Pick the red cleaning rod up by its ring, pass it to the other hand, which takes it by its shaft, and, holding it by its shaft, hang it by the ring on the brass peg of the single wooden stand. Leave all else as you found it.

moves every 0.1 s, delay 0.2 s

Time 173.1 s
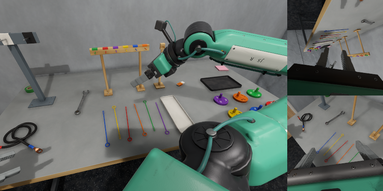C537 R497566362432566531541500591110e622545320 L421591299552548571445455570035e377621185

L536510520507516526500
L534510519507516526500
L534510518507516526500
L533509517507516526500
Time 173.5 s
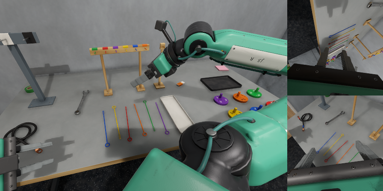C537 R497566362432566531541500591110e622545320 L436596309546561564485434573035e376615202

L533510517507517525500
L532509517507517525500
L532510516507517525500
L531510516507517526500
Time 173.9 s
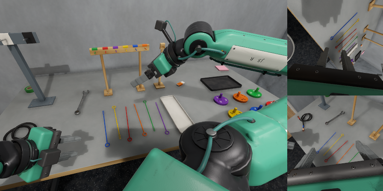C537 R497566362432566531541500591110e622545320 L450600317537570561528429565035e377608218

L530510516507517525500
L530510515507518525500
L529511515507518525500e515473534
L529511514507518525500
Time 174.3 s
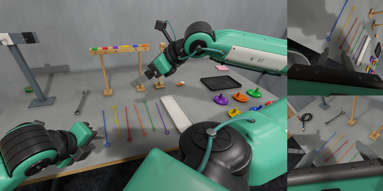C537 R497566362432566531541500591110e622545320 L463605324525576560567442546035e381599234

L528511514507519524500
L528511514506519524500
L526510513506518523500
L523509511506517521500
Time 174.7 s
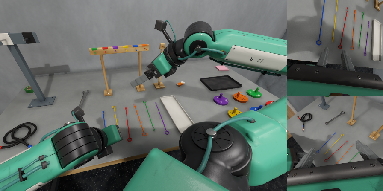C537 R496566362432566531541500591110e622545320 L476611331512577563594472516035e390586250

L519508509505514517500
L513506507503510512500
L508503504502507508500
L504501501
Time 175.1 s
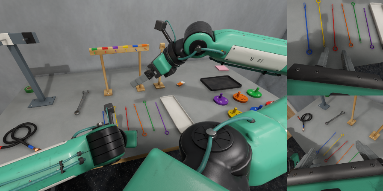C537 R496566362432566531541500591110e622545320 L484615336506575566600496495035e397579258

L502499499501501501500
hold
hold
L500499499
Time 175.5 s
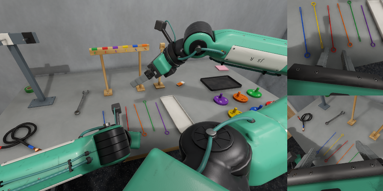C537 R496566362432566531541500591110e622545320 L485615337505574567600500492035e398578259

hold
hold
L500498498
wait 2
L500500499
L500505504e502498502
L500511510e504502503
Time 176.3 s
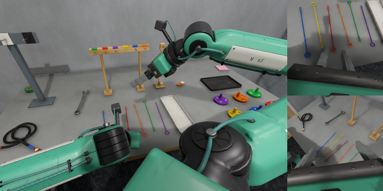C537 R496566362432566531541500591110e622545320 L485615336505574567600500492035e398578259

L501517514
L501521515
L501519511
L500516505
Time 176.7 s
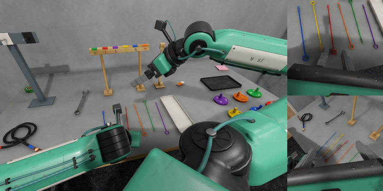C537 R496566362432566531541500591110e622545320 L485619340505574567600500492035e399579260

L500510501
L500506499
hold
hold
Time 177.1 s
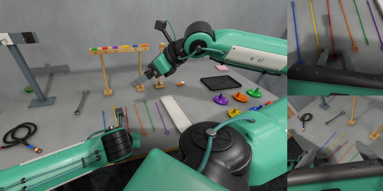C537 R496566362432566531541500591110e622545320 L485627344505574567600500492035e401584260

L501501497
L501500496499500500465
hold
hold
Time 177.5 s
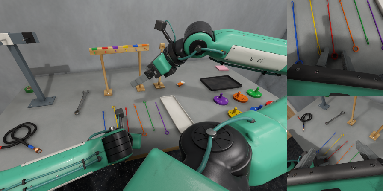C537 R496566362432566531541500591110e622545320 L485627344505574567600500492031e401584260

hold
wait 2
R500499498500500500460 L500496497
R500499498500500500460 L500491494
R500499498500500500460 L499481490500500499500
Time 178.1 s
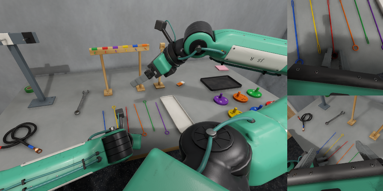C537 R496566362432566531541500591110e622545320 L485627343505574567600500492019e401584260

R500499499500500500460 L498473488500500497500e492488496
R500499499501499500468 L496466490500500492500e488490492
R499499500501498500500 L494463495499499486500e485496488
R495499503502494499500 L490462502497496479500
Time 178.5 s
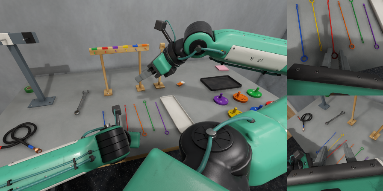C537 R496566362432566531541500591032e622545320 L484617339509574566600495492019e397580258

R490499507504489498500 L487462508495494474500
R485500509507483497500 L485462512493492472500
R482501509509479497500 L484461513491490471500
R480502506511476497500 L486461512488489472500
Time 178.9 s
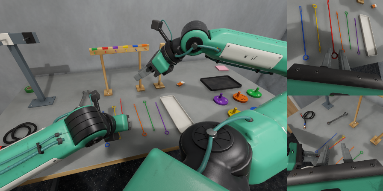C537 R494566364430566525530496595032e621547325 L480603341527573563594466500019e392582253

R480504502513475497500 L487463511485489473500
R480505497514475498500 L490464509483489475500
R481506494515475499500 L491465509482489476500
R482507491517476500500 L492466509481489477500e509491511
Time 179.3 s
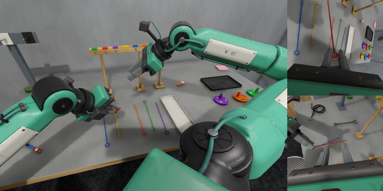C537 R485568367426567511496479598032e615552338 L475587346546569555572434523019e392586251

R483507489517477500500 L492468509480489478500
R485507487517479501500 L491472509481489480500
R487506488514482501500 L492477509484490483500
R491504490510487501500 L494484507489493488500
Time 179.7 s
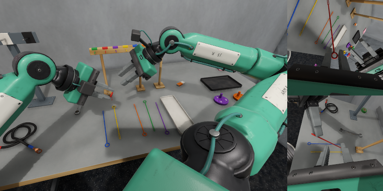C537 R478571363425566500464458583032e609556347 L471573350561566544542426553019e395583255

R494502494507492501500 L496490504493495493500
R498500496504496501500 L498495501
R500499497 L499497499500499499500
hold
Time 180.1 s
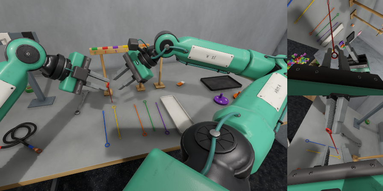C537 R474573360424565497452447569032e606557350 L469568353567563540525430567019e398582258

hold
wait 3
R500498498
hold
hold
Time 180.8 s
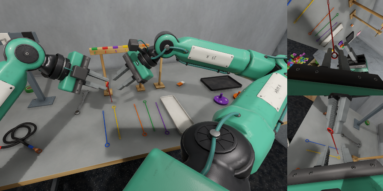C537 R474573360424564496451446569032e606557350 L468568353567562541525430567019e398582258

R501499498
L501499499
R497503498
R489510498
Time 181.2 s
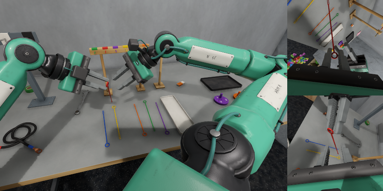C537 R474573360424564496451446569032e606557350 L468568353567562541525430567019e398582257

R484516497
R482518497
R485515498 L500499498
R489510498
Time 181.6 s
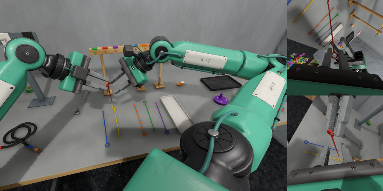C537 R469579359424564496451446569032e602558355 L468568353567562541525430567019e398582258

R494504499
hold
hold
R501499498500500500468
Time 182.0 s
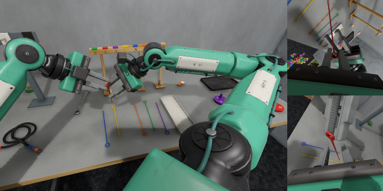C537 R466582359424564496451446569032e600558357 L468568353567562541525430567019e398582258

hold
hold
hold
hold
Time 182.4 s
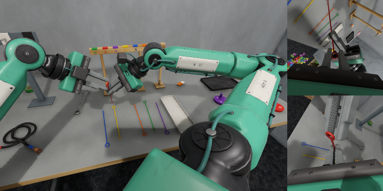C537 R466582359424564496451447569003e600558357 L468568353567562541525430567019e398582258

hold
L500499499500500500518
hold
hold
hold
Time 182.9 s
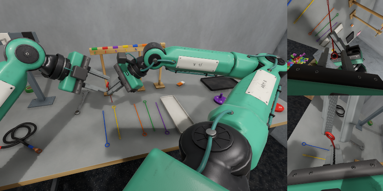C537 R466582359424564496451446569003e600558357 L468568353567562541525430567037e398582258

L499497497
L496494495
R500498499 L490489492
R501498500500501500500 L483483488
R504498504499503500500 L478479485
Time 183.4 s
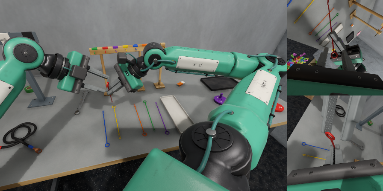C537 R466582359424564496451446569003e600558357 L468567353567562541525430567037e397581257

R509497511497506499500 L476477484
R517495521495511499500 L476476484
R524493531493516499500e515495483 L479478485
R530492538491520499500e518496480 L484484488
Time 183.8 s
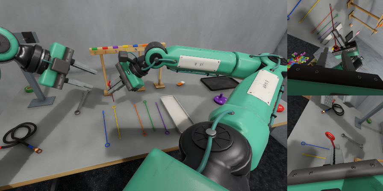C537 R468581363424565499455449574003e603557354 L458558347567562541525430567037e391577253

R535491543489522500500e518495478 L490490493
R538492545488523501500 L496495496
R539492546488524502500
R539493545488524503500
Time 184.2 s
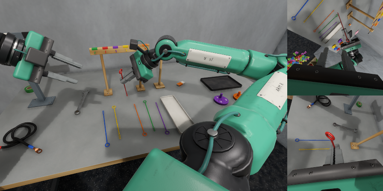C537 R479579377426566510475459588003e609555347 L452553343567562541525430566037e389575251

R539494545488524504500
R541495544488524505500e509497485
R542495544489524506500
R541496542490522507500 L500499499
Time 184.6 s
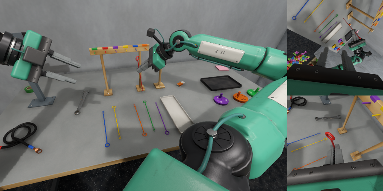C537 R495577397428566523509476597003e614552338 L452552343567562541525430567037e389575251

R539498539490521507500
R534498534491519507500
R528498527493515506500
R521499519495511504500
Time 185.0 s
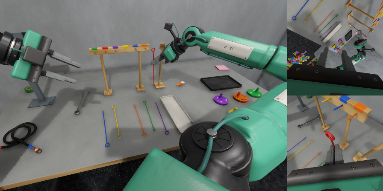C537 R514575417432564536544496590003e618550332 L452552343567562541525430567037e389575251

R514499511497507502500
R507499505499504501500
R503498502
hold
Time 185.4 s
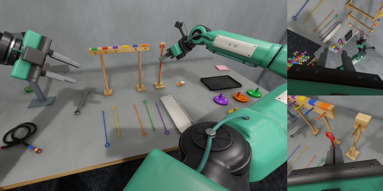C537 R521575424434563542556504583003e618549331 L452552343567562541525430567037e389575250

hold
hold
R502501500
R504503502499500500500
R507505503
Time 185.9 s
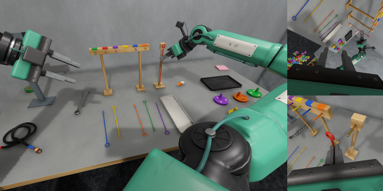C537 R522575425434563542557504582003e618549331 L452552343567562541525430567037e389575250

R508507504499499499500
R509506504e499507504
R507505504499500499500
R504503503
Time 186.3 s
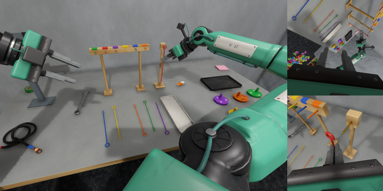C537 R525578427434564541556505582003e618550332 L452552343567562541525430567037e389575251

R502502503500500499500
R500500504
R499499504
R498499505
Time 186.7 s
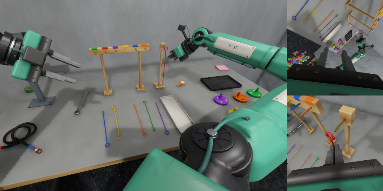C537 R526580429435565540556505582003e617551333 L452552343567562541525430567037e389575250

R498499506
R498499508
R498500508
R498501507499500500500
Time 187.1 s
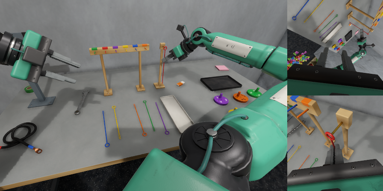C537 R525580432435565540556505582003e616551335 L452552343567562541525430567037e389575250

R499501506
R499501503
R500501501
hold
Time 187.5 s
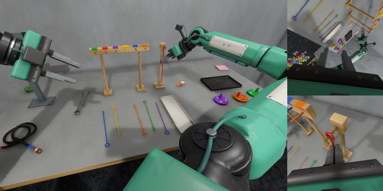C537 R525581435435565540556506582003e615552338 L452552343567562541525430567037e389575250

R500499499
R500499499499500500500
hold
hold
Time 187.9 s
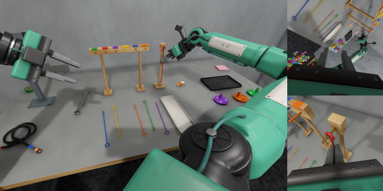C537 R525582436435565539556506582003e614552338 L452552343567562541525430567037e389575250

R500499498500500500511
hold
hold
hold
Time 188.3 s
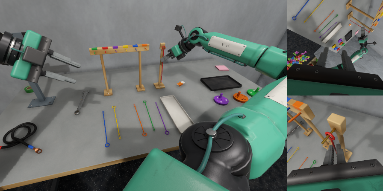C537 R525582436435565539556507582014e614552339 L452552343567562541525430567037e389575250

hold
R503498497
R506498495
R512497489
R517495483501500500537
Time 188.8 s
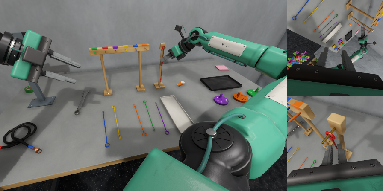C537 R525582436435565539556507582014e614552338 L452552343567562541525430567037e389575250

R524486476
R526477471500500500500e515500471
R523469472
R518466477
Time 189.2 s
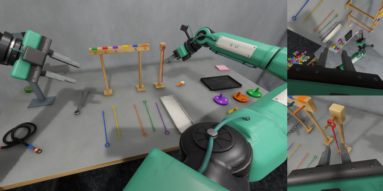C537 R532579429435565540557506582037e619551330 L452552343567562541525430567037e389575250

R510473484
R505482491
R501491496
hold
